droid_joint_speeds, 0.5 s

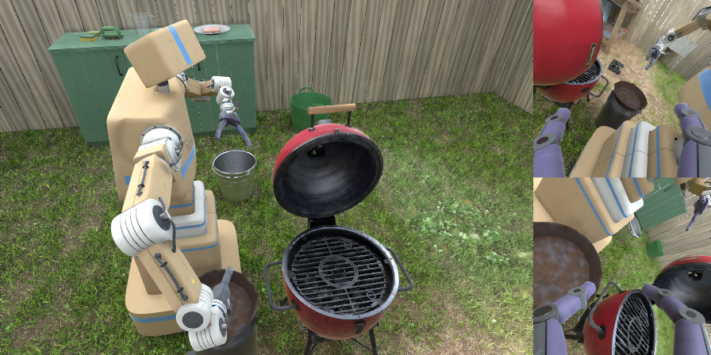R joints 23 101 -78 82 -10 78 43, 186 -482 655, 15 86 -48, 50 35 79, 58, tips 0 -42 146, 0 33 147. L joints 34 54 -23 144 -56 7 -166, 275 81 778, 5 -92 -40, -84 -26 49, 126, tips 0 75 146, 0 -74 147. Torso joints 253. Camera 219 -1079 1478, 13 78 -61, 99 -16 -1

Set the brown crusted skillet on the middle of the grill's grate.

[-1.22, -0.23, 0.80, -0.25, 0.24, -0.07, -1.45, 0.69, 0.000, 0.016, -0.001, 0.000, -0.009, -0.001, 0.00, 0.00, 0.00, 0.00, 0.00, 0.00, 0.00, 0.00, 0.000, 0.000, 0.000, 0.000, 0.000, 0.000, 0.000]
